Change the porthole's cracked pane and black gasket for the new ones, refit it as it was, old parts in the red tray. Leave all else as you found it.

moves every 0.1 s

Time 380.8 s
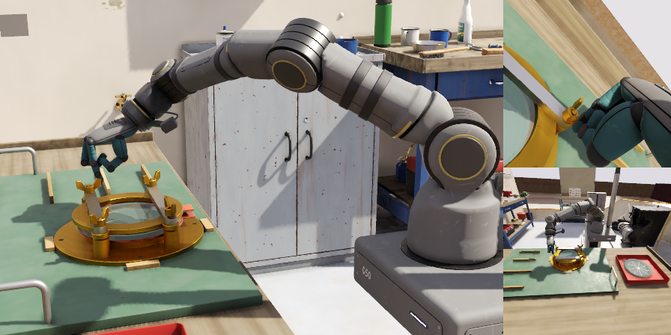C517 R432595556480598494406479472000t518537567i516535603m506537562e520535515

Ri500494497
R502499497i500496498
Ri500499500
Ri499505503
R502499498i498508504
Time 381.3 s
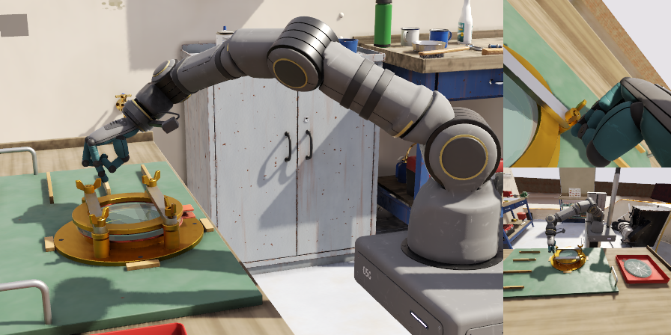C517 R433595555480598494406479472000t518537568i516531601m506537562e521535515

R503499494
R503500489e499498491
R502500483i499506502
R501500479i499507502
R496499479i499507503
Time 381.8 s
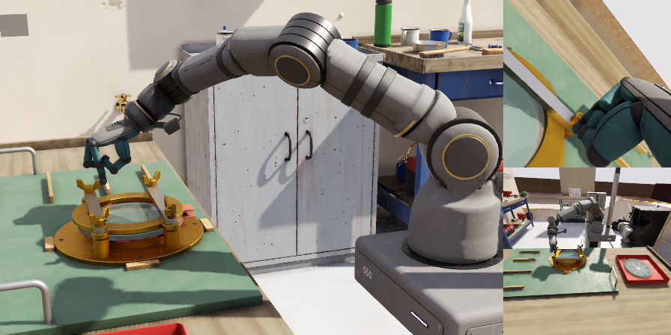C517 R434595552480598494406479472000t518536568i515535603m506537562e521533511

R491499481i499508503
R486499486
R484500490i498510503
R485500494
R486499498i497515505
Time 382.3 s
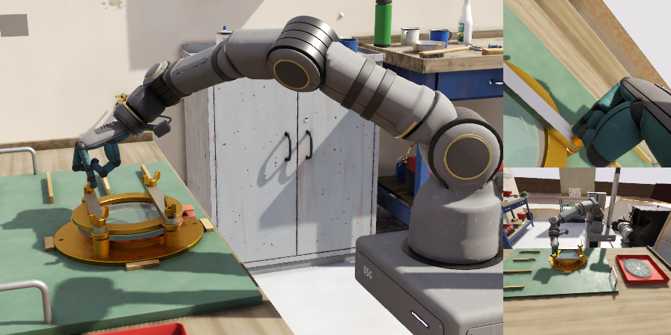C517 R430595548481598494406480472000t518536568i516534602m506537562e520535510

R487499501i497515505
R489499503i497517505
R491499504i496520506
Ri496521507
Ri495524508
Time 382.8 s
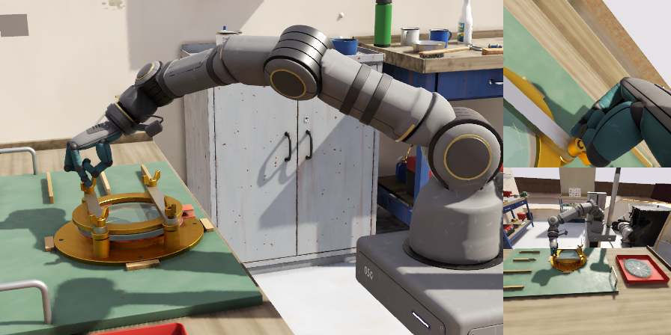C517 R427594548481598494406480471000t518537568i517529599m506537562e518538512

Ri495527509
Ri495528509
Ri495530508
hold
hold
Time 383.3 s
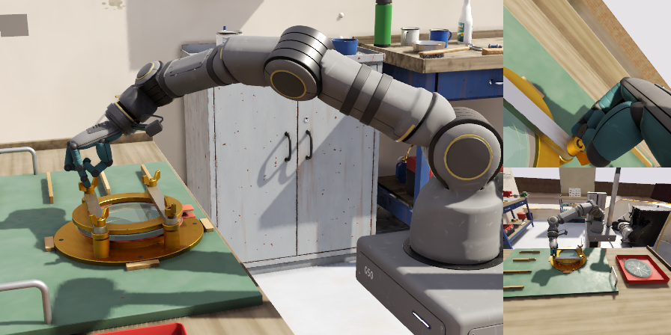C517 R427594548481598494406480471000t518536568i516532601m506537562e518538512

Ri495528506
R497498502i495528506
R498485501i495529506
R502472498i495530506
R515467487i495530505
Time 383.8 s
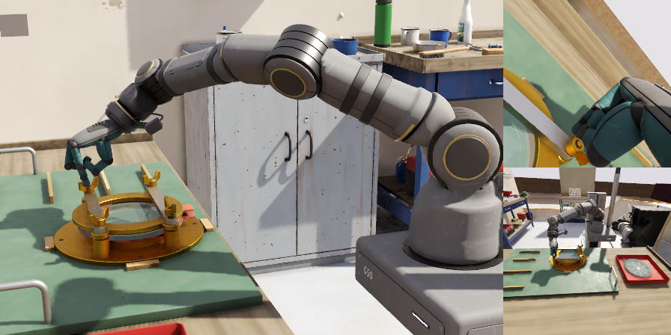C517 R427592548481598494406480471000t518536568i515535603m506537562e519537512

R532473476i495530505
R548487463i501495499e533453464
R556494458i502484497e540453465
R558498456i502484497e545457471
R558500457i501492498
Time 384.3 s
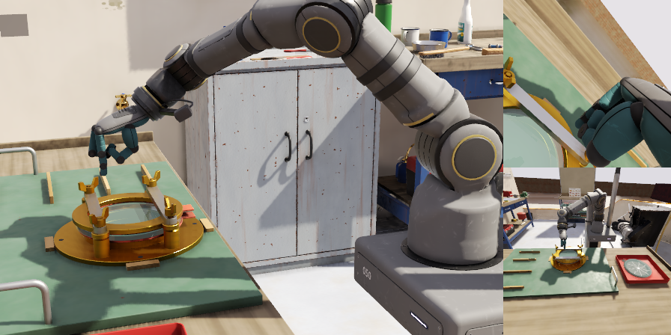C517 R442585536479598495406479472000t518537567i514542605m506537562e532519500

R557501457
R554502460
R545505466
R534508475
R521507484
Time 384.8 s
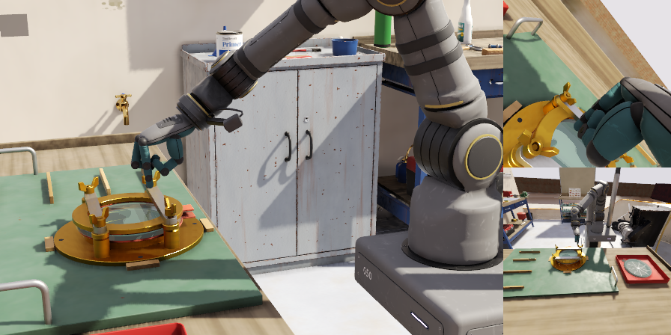C517 R461586522479598495406479472000t518537567i514540605m506537562e552507498

hold
hold
hold
hold
R502506500
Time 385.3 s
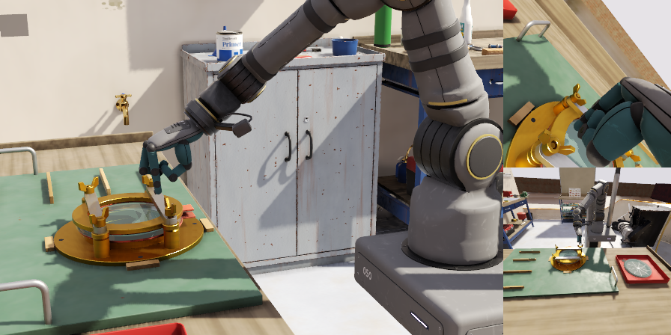C517 R464588520480598494406479472000t518537567i514540605m506537562e554506498

R502512500
R502517500
R502517502
R504513506
R506507512
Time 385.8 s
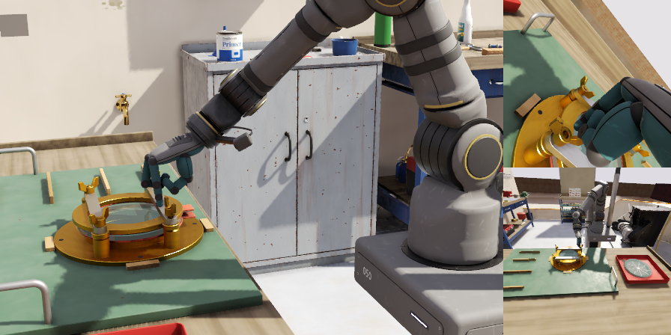C517 R464594521480598494406479471000t518537567i514540605m506537562e551507497

R512502514
R517500513
R521499506
R523500499
R521500489i501497499
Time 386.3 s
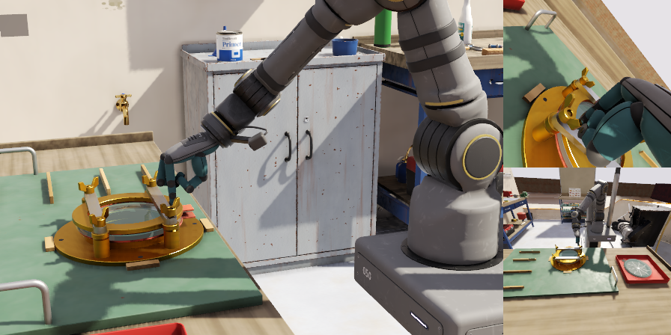C517 R470594524480598494406479472000t518537567i514543606m506537562e553506499

R516500482i501496499
R508499477
R500499475i500496499
R491499478i500497499
R484500483
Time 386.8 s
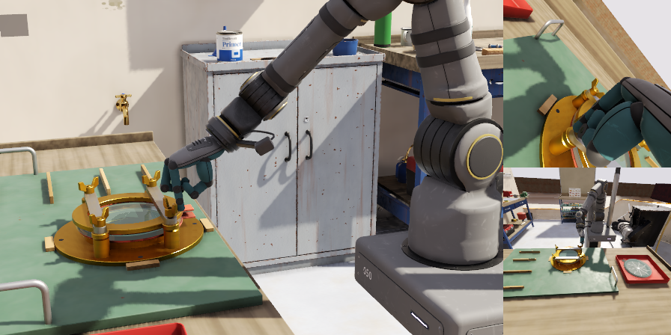C517 R471594516480598494406479472000t518537567i515537604m506537562e559504500

R480500492
R478500500
R481499509
R485499516e475510492
R493499521
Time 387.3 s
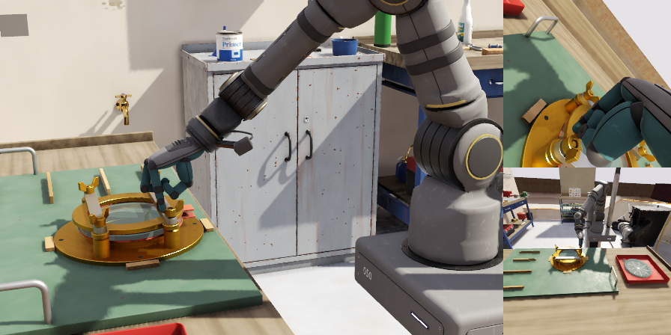C517 R464594518480598494406480471000t518537568i515536603m506537562e551507497

R501499522i499503501
R510499521500500500500i499504501
R518500517i499503501
R523500510i499503501
R525500501i499503501
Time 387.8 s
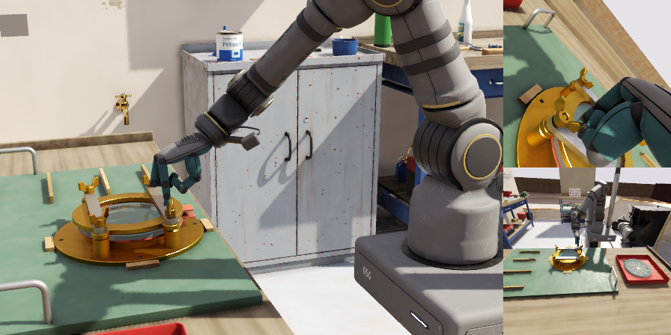C517 R468594525480598494406479471000t518537567i514543605m506537562e550507498

R523499492
R519500484
R511500479
R503500476
R494500477i501496499
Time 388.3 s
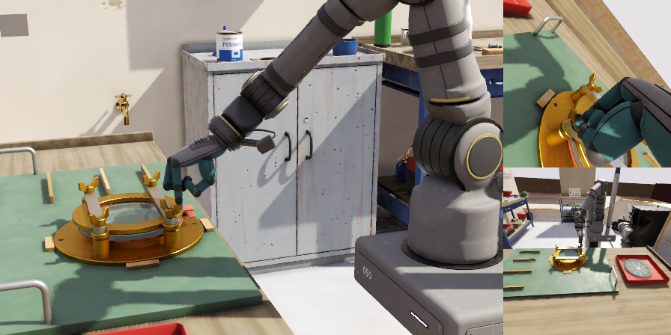C517 R473594519480598494406480472000t518537567i514542605m506537562e558505500

R487500479i501496499
R481499487i500498499
R478499496
R480499506
R483500514i500502501
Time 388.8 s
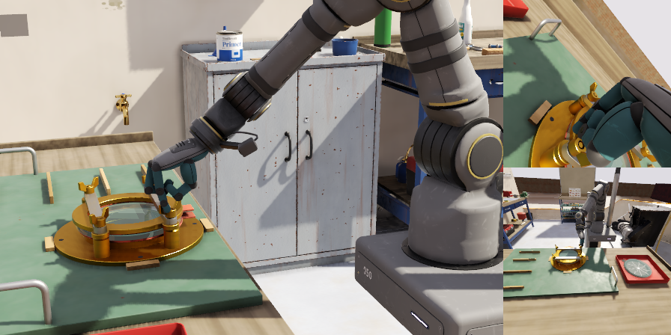C517 R465594516481598494406480471000t518537567i515535603m506537562e553506497

R491500519
R498500522i499503501
R507499522
R515499519i499503501
R521499512i499502501
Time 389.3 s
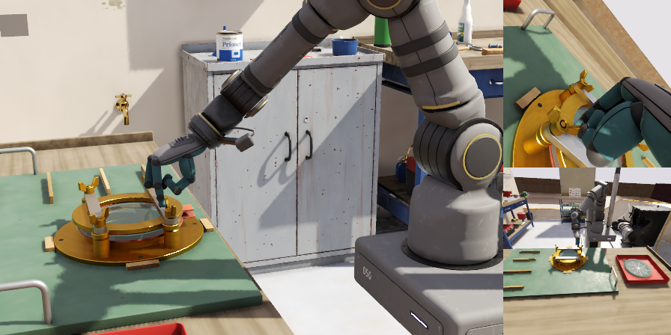C517 R465594524481598494406480471000t518537567i514541605m506537562e549508498

R525500504
R524500495
R521500487i500498499
R514500480
R506500476i500497499
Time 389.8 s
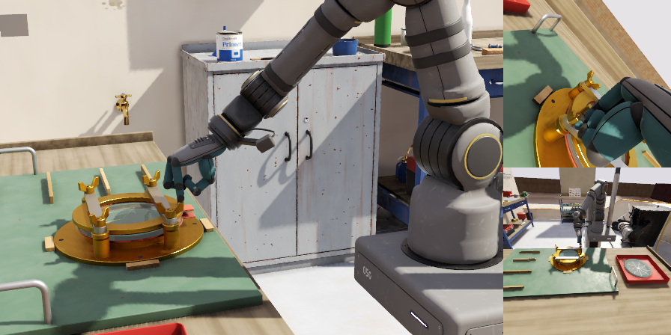C517 R473594521480598494406480472000t518537567i514541605m506537562e557505500

R497500476i500498499
R489499479
R483499486i500501500
R479499493i500501501
R479500503
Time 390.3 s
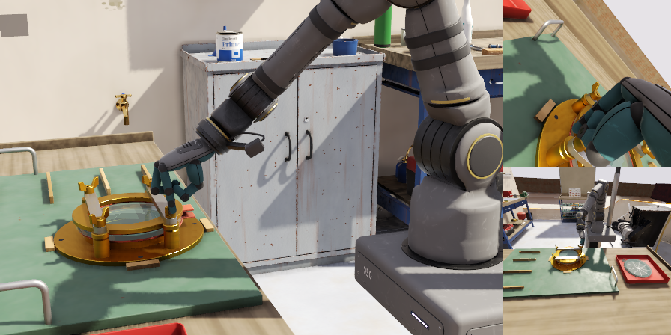C517 R467594515481598494406480471000t518536568i515535603m506537562e556505498

R481500510
R488500518i499507502e478510494
R495500522i498508503
R505499521i498508503
R513499518i498506502
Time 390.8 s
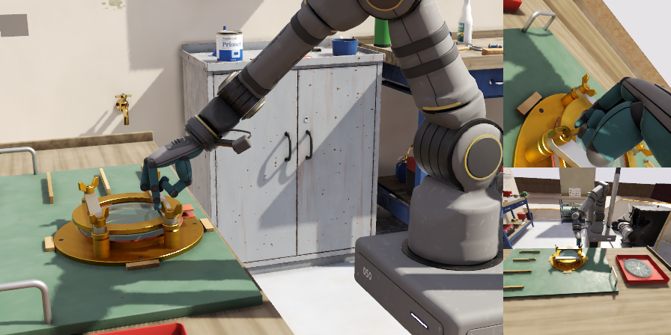C517 R464595521481598494406480471000t518537567i514543606m506537562e548508497

R517499513
R516500509
R515500505i500499500
R513500502i500495499
R511500501i501492498
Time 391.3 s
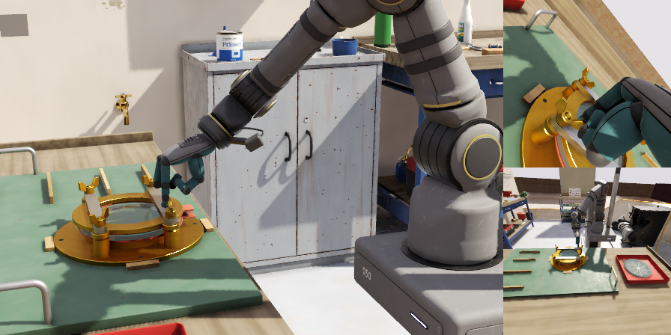C517 R469595524480598494406479471000t518537567i513551607m506537562e551507498

Ri501489497
Ri502487497
Ri502486496
Ri502485496
hold
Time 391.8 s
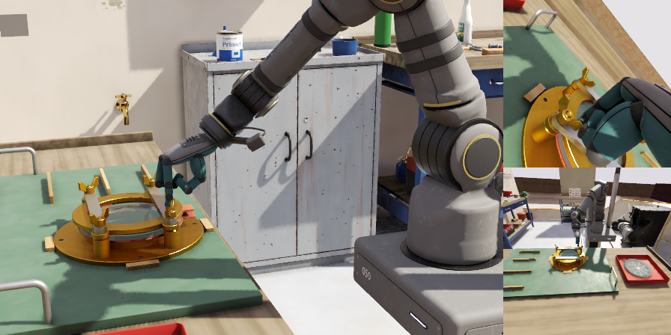C517 R469594524480598494406479472000t518537567i513548607m506537562e552507499

R505500499i502486496
Ri503485495
Ri503484495
R505499499
R505488499i501486495
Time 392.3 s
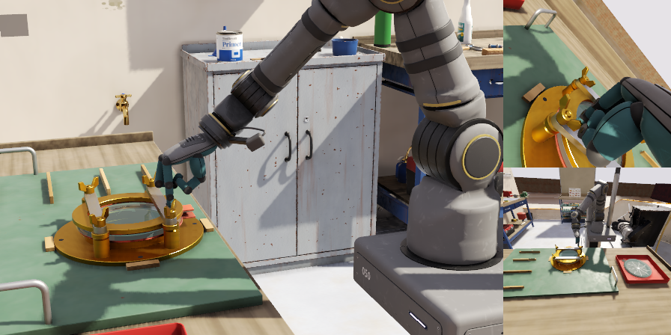C517 R469594524480598494406480472000t518537567i515545606m506537562e552507499

R504474499i501485495
R504463500i502485494
R503460500i503484494
R500471500i499498499
R500483500i498504502
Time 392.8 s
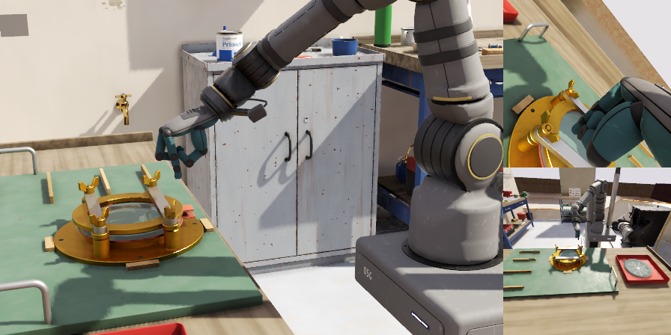C517 R469583524481598494406480471000t517536568i515534602m506537562e561504501

Ri499505502
hold
Ri499503501
R501500499
hold
hold
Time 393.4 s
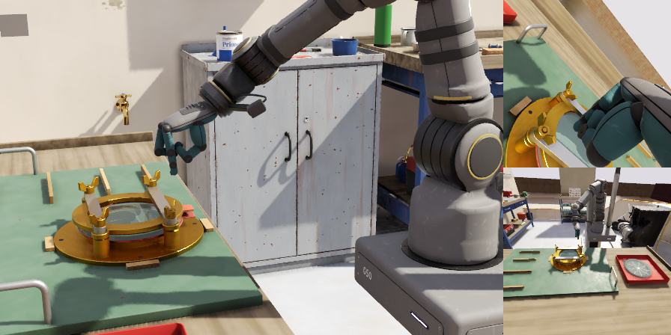C517 R469581524481598494406480471000t518537568i515539604m506537562e562504502

R499489506501497498500
R497478514502494496500
R495468521503492493500
R494464524503491492500
R496466523503492492500
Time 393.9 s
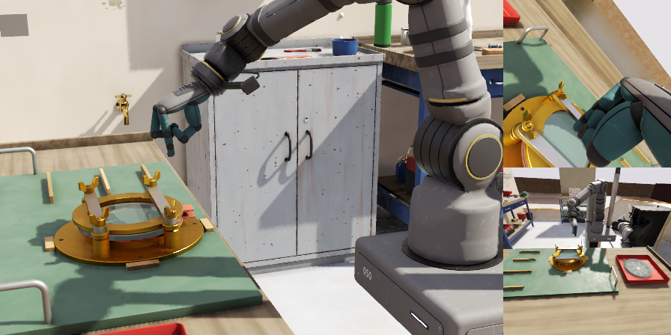C517 R468573530487599495408486464000t518537568i515539604m506537562e557505501

R497472519503493493500
R499481512502495495500
hold
hold
hold
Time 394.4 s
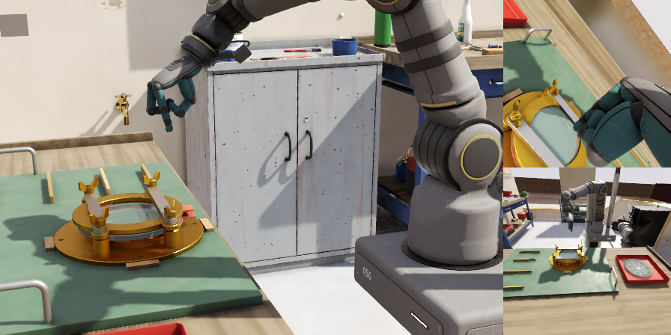C517 R467566535494600497410493458000t518537568i515539604m506537562e552507501

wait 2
Rt500501502i499504501m500500501
Rt499499515i499516504m499500510
Rt497484532i498532504m498512529
Rt496464534i501543500m498537540
Rt496456522i503532498m499549532
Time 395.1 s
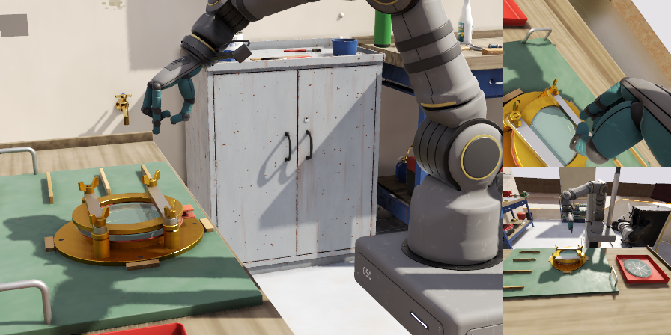C517 R467566535494600497410493458020t515525597i513568608m504547591e551507501

Ri504522496m500541514
Rt499483498i503510497
Rt500493498m500509499
hold
hold
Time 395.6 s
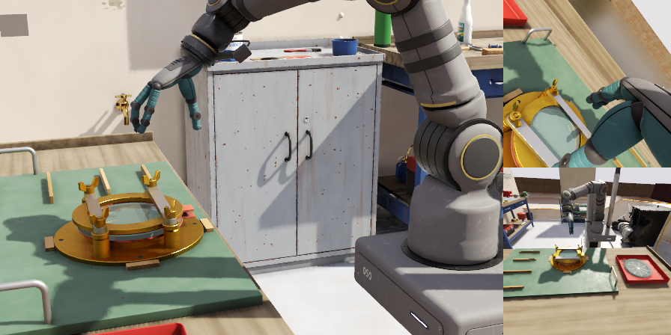C517 R467566535494600497410493458081t513491603i517586605m504589605e552507501

hold
hold
hold
hold
hold
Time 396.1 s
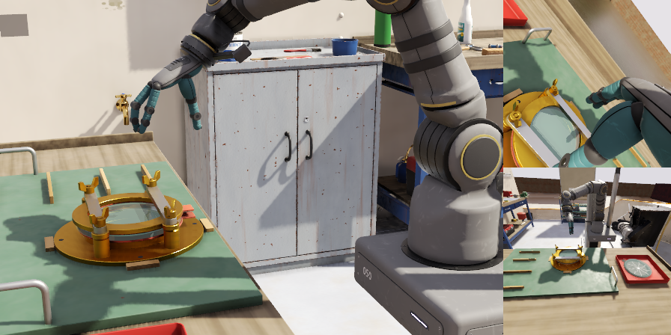C517 R467566535494600497410493458081t513490603i517586605m504589605e552507501

hold
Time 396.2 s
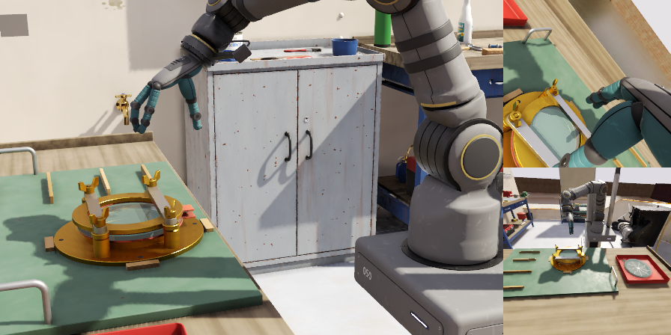C517 R467566535494600497410493458081t513490603i517586605m504589605e552507501

hold
hold
hold
hold
hold
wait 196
done
